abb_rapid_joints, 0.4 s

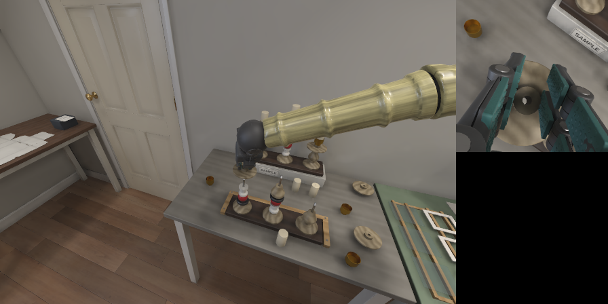R joints 125 22 63 121 -107 -59 -88, 680 83 265, 56 14 -81, 24 -97 0, 26. Torso joints 609. Base. Camera 135 19 695, 79 19 -58, 23 -97 0
MoveAbsJ [124.5,22.0,63.3,121.0,-106.7,-59.5,-88.3], vmax, fine, tool0;
g_MoveTo 26.4;
Set_torso [609.5];
Set_base [0.0,0.0,0.0];

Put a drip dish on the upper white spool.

MoveAbsJ [122.9,21.5,62.3,121.9,-109.5,-59.4,-86.0], vmax, fine, tool0;
g_MoveTo 0.5;
